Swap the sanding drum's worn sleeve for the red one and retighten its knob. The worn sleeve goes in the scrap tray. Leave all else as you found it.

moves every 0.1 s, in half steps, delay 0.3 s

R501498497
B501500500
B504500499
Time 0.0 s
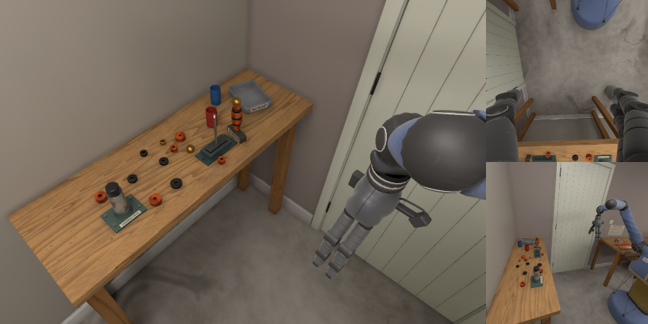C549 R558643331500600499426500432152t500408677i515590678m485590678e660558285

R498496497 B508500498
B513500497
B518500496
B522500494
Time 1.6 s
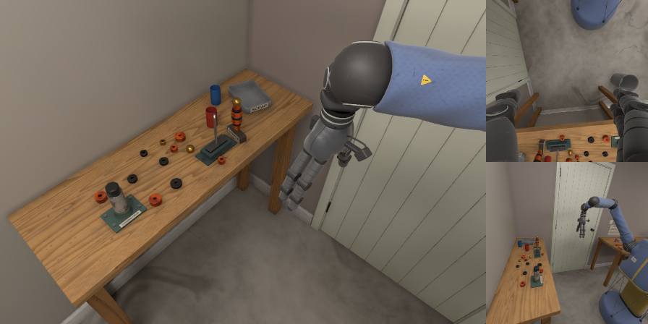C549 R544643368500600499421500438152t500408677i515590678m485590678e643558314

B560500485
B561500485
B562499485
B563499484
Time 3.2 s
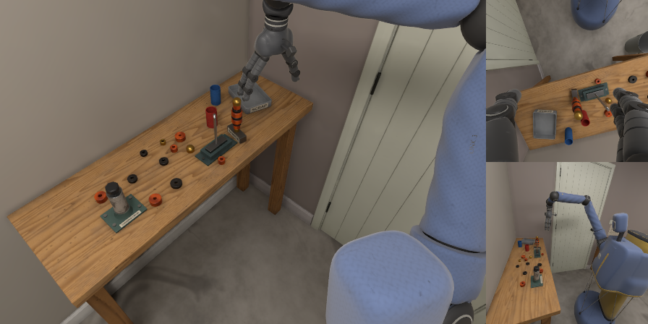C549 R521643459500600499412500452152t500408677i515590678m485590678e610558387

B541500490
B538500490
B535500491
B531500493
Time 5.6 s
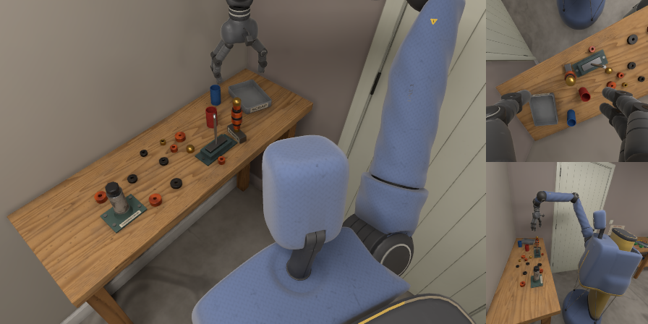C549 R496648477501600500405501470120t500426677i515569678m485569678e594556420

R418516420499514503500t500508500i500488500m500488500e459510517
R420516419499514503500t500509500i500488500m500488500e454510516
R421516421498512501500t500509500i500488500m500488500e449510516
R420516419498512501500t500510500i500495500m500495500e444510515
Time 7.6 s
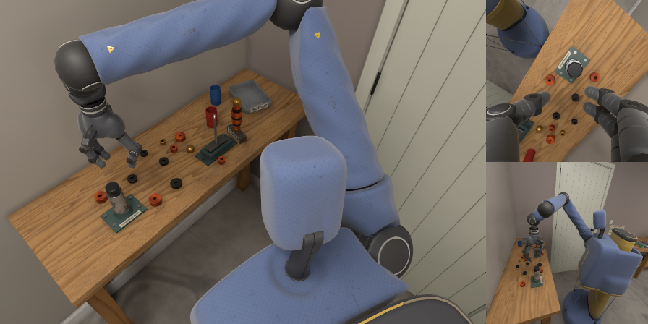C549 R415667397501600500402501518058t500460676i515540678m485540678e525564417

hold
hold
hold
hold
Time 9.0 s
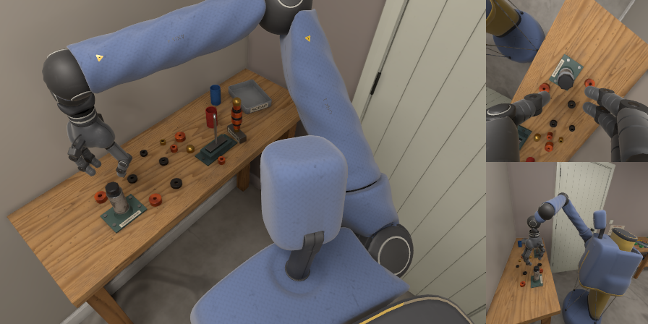C549 R411670392500600500403500523057t500460676i515539678m485539678e520566415

R499544491t500499500i500500501m500500501
R501520495i500504501m500504501
R498510497t500491503
Rt500496501i500503500m500503500
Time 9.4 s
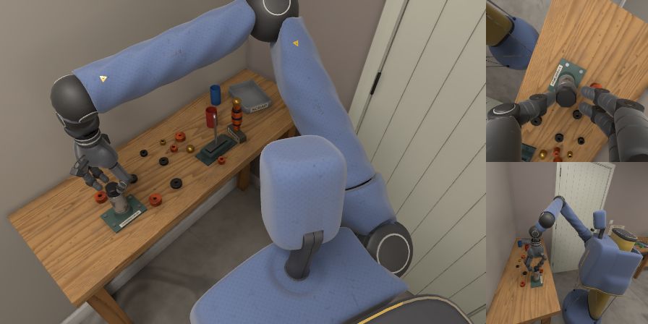C549 R411683389500600500406500534035t500471674i515529677m485529677e515573420

hold
Rt500505500i500496500m500496500
R501492497500498500500t500512500i500488500m500488500
R501488497500496500500t500512500i500488500m500488500
R501490497500496500500t500504499i500497499m500497499
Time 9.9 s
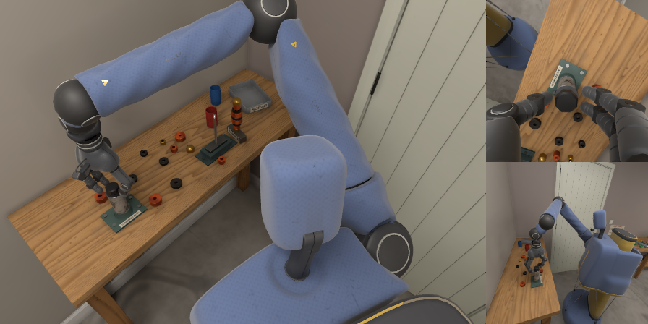C549 R410685388500600500406500533049t500463677i515535678m485535678e514575422

R499496498500494500500t500512495i500494497m500494497
R499496498500494500500t500522491i500487495m500487495
R499496498500492500500t500529487i500481493m500480493
R499494498500488500500
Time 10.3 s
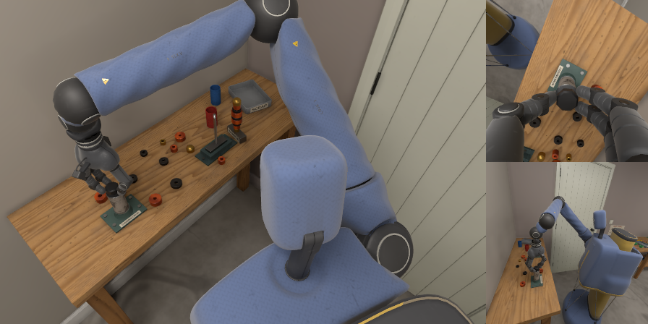C549 R411684388500600500405500531032t500471677i515525678m485526678e515574422

R497494499502482499500t500530487i500480493m500480493
R497494499502470499500e501488486
R499494498500458500500
R499494498500456500500
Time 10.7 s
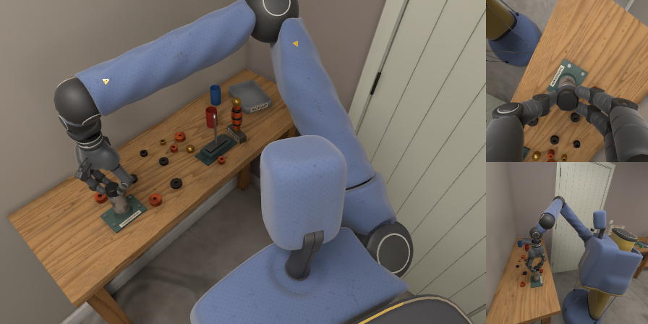C549 R411684388500600500403500524027t500473676i515523676m485523676e515574421

R497494499500460500500
R497494499502464499500e502484483
R499494498500464500500
R499494498500464500500
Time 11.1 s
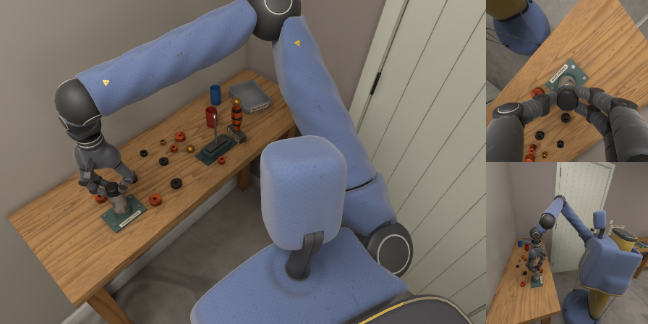C549 R411684388500600500400500497027t500473676i515522676m485523677e516572419

R497494499500464500500
R499494498502450499500e499482475
R498494497502422499500
R498494497502402499500e503468459
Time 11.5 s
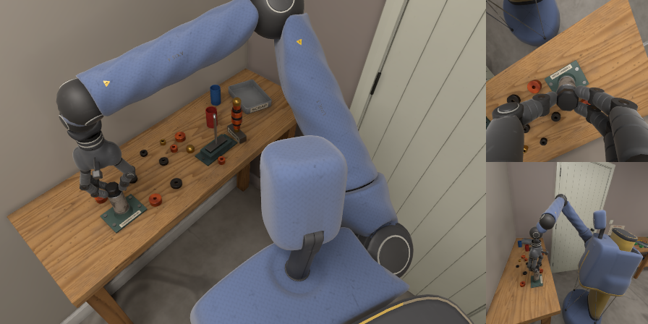C549 R411684388500600500404500472027t500473676i515522676m485523677e516569417

R498494497502394499500
R498494497502390499500e504464451
R498494497502390499500
R498494497502390499500e503468450
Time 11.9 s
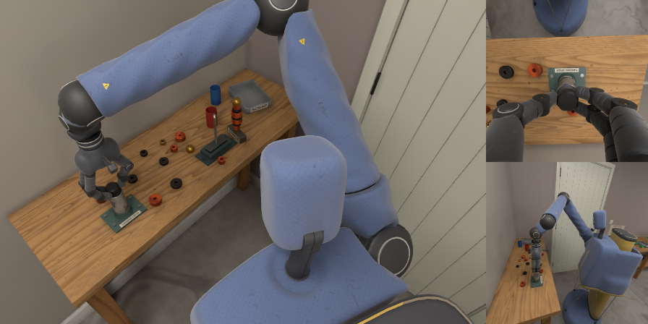C549 R411684389500600500434500425027t500473676i515522676m485523677e517565411

R498494497500390500500e504470447
R498494497500390500500
R498494497503390501500
R500494496503390501500e500472444
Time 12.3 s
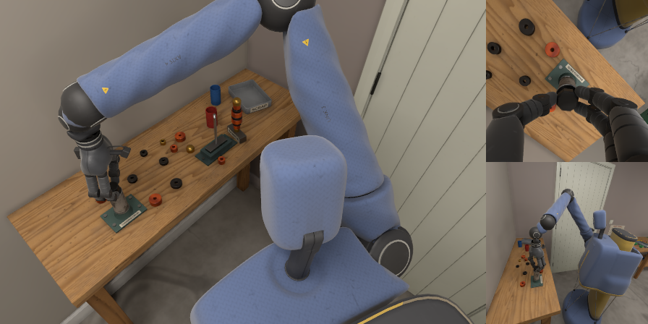C549 R411684389500600500508500400027t500473676i515522676m485522676e518558402

R500494496503390501500
R500494496500388500500e498476441
R501494497500386500500
R501494497501384502500
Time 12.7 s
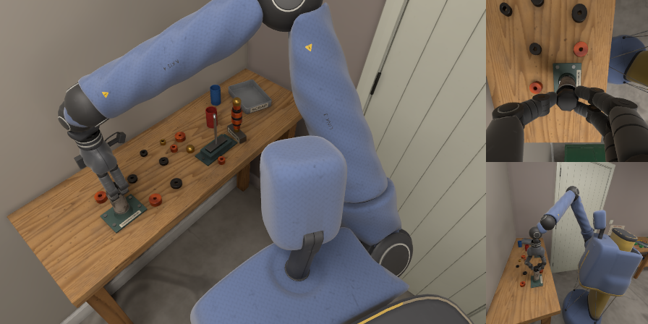C549 R411684389501600500576499436027t500473676i515522676m485523677e519552391

R501494497501384502500e495482440
R501494497501386502500
R501494497501396502500
R501494497501406502500e499496482
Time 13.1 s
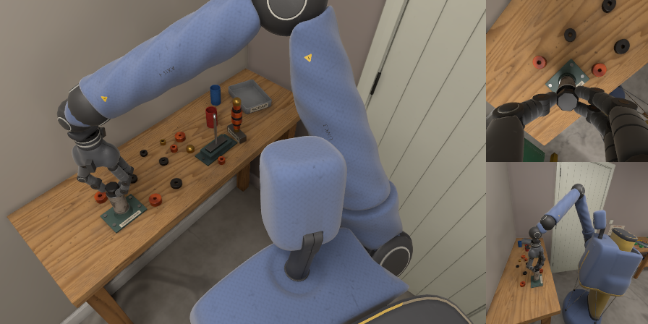C549 R410684389501600500599499513027t500473676i515522676m485523677e518548378

R502494499500410500500e501500502
R502494499500412500500e501500506
R502494499500412500500e502500508
R502494499500412500500e502500503
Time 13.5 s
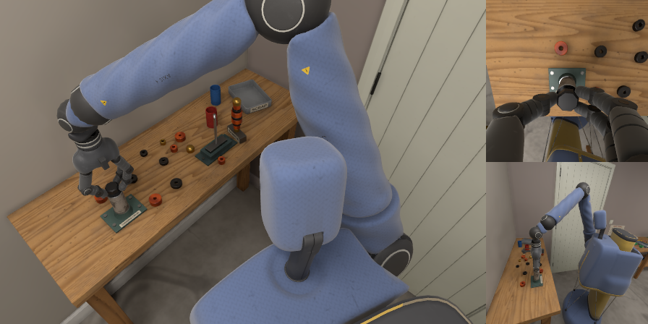C549 R410684388501600500565499576027t500474676i515523677m485523677e516545368

R500494500498412501500e502502508
R500494500500412500500e501500506
R500494500500412500500e501500509
R500494500500412500500e501502506
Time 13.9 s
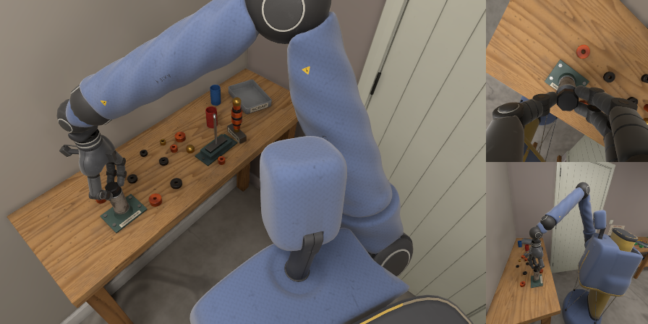C549 R411684388501600500507500600027t500474676i515523677m485523677e516545368

R500494500500432500500e503504512
R500494500500466500500
hold
hold
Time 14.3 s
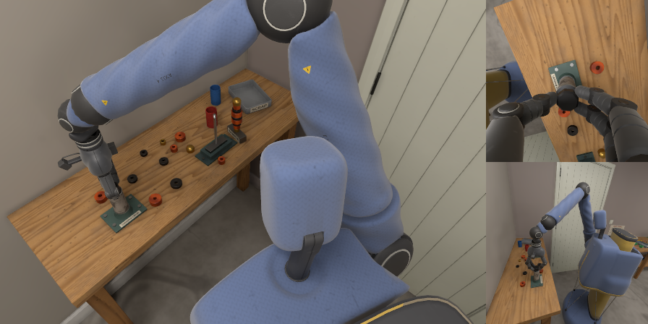C549 R411684388500600500447500585027t500474676i515523677m485523677e517545368

R497498499500504500500t500523491i500485495m500485495e498504517
R497500499500508500500t500508498i500495499m500495499e500506528
R498498501498514501500t500499500i500501500m500501500e504510542
R499498498498526501500t500498500i500502500m500502500e507516559
